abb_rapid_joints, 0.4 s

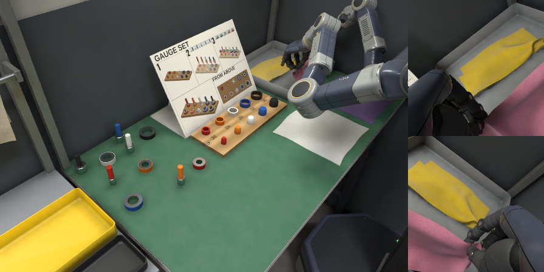R joints -21 42 49 99 -11 -97 -32, 532 -268 962, -3 8 -100, 100 1 -3, 0, tips 19 49 120, 27 58 126, 4 51 123, -12 55 119, -28 51 109. L joints 3 59 -63 83 28 -82 57, 535 -81 962, -5 -14 -99, -99 15 3, 0, tips 13 -40 121, 21 -46 124, 4 -53 122, -12 -53 119, -27 -87 110. Torso joints 605. Base. Camera 16 1034 1602, 51 -56 -65, -74 -67 0
T_ROB_R: MoveAbsJ [-20.9,41.8,49.2,99.4,-10.6,-97.4,-32.2], vmax, fine, tool0;
T_ROB_R: g_MoveTo 0.0;
T_ROB_R: Set_thumb [19.0,49.3,120.1];
T_ROB_R: Set_index [27.2,58.3,125.7];
T_ROB_R: Set_middle [3.6,50.9,123.1];
T_ROB_R: Set_ring [-12.5,55.5,119.4];
T_ROB_R: Set_little [-28.0,51.5,108.9];
T_ROB_L: MoveAbsJ [3.1,58.6,-62.9,82.8,27.6,-82.5,57.4], vmax, fine, tool0;
T_ROB_L: g_MoveTo 0.0;
T_ROB_L: Set_thumb [12.6,-39.8,121.3];
T_ROB_L: Set_index [21.4,-46.3,124.3];
T_ROB_L: Set_middle [4.2,-53.0,122.0];
T_ROB_L: Set_ring [-11.8,-52.9,119.5];
T_ROB_L: Set_little [-27.3,-87.0,109.9];
Set_torso [605.4];
Set_base [0.0,0.0,0.0];

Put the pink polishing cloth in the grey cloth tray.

T_ROB_R: MoveAbsJ [-19.7,42.4,48.5,92.8,-11.2,-92.9,-31.5], vmax, fine, tool0;
T_ROB_R: Set_thumb [19.9,73.3,105.3];
T_ROB_R: Set_index [19.4,36.8,116.0];
T_ROB_R: Set_middle [4.2,45.8,120.2];
T_ROB_R: Set_ring [-12.5,55.4,119.4];
T_ROB_R: Set_little [-27.9,51.4,108.9];
T_ROB_L: MoveAbsJ [2.2,58.4,-62.3,76.5,28.5,-78.0,54.7], vmax, fine, tool0;
T_ROB_L: Set_thumb [19.6,-65.8,108.0];
T_ROB_L: Set_index [18.2,-26.9,114.0];
T_ROB_L: Set_middle [4.4,-51.9,121.6];
T_ROB_L: Set_ring [-11.8,-52.8,119.4];
T_ROB_L: Set_little [-27.1,-88.7,109.7];
Set_base [-0.2,0.2,0.0];
